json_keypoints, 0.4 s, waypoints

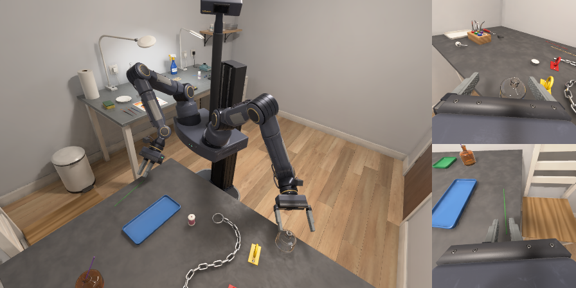R 503 142 53, 73 33 -60, 41 -91 0, 22. L 171 764 86, 57 75 -34, 80 -60 0, 110. Base. Camera 713 896 774, -53 -61 -59, -78 62 6
{"right": {"points": [415.3, 102.5, 125.3, 494.1, 161.0, 53.2, 511.5, 122.4, 53.2]}, "left": {"points": [103.5, 674.0, 127.0, 223.3, 724.8, 86.1, 119.6, 803.2, 86.1]}, "base": [0.0, 0.0, 0.000]}

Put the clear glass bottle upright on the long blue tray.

{"right": {"points": [456.2, 118.3, 108.7, 536.0, 174.6, 36.2, 551.7, 138.5, 36.3]}, "left": {"points": [128.0, 665.6, 110.0, 240.8, 721.5, 69.1, 151.5, 789.0, 68.2]}, "base": [0.0, 0.2, 0.000]}
